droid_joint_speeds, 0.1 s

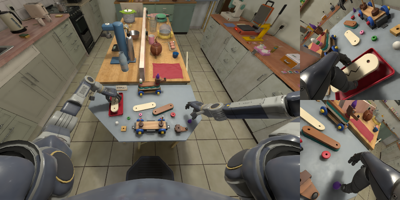R joints 56 99 -146 105 -3 -19 114, 441 -285 88, -1 0 -100, 97 23 -1, 70, tips 15 5 125, 24 89 126, 7 89 125, -10 40 66, -21 39 59. L joints 37 57 -60 34 86 -80 -97, 566 282 54, 0 0 -100, -14 99 0, 49, tips 16 -15 124, 24 -79 125, 6 -79 125, -11 -43 56, -22 -42 50. Torso joints 683. Base. Head 0 54. Camera 107 0 714, 58 0 -82, 0 -100 0

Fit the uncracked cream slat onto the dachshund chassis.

[-0.17, 0.10, 0.01, 0.10, 0.17, -0.10, 0.03, 0.27, 0.000, 0.000, 0.000, 0.000, 0.000, 0.000, 0.000, 0.000, 0.000, 0.000, 0.000, 0.000, 0.000, 0.000, 0.000, -0.07, -0.02, 0.02, -0.13, 0.00, 0.05, -0.09, 0.64, 0.000, 0.000, 0.000, 0.000, 0.000, 0.000, 0.000, 0.000, 0.000, 0.000, 0.000, 0.000, 0.000, 0.000, 0.000, 0.000, 0.000, 0.000, 0.00, 0.00, 0.00]
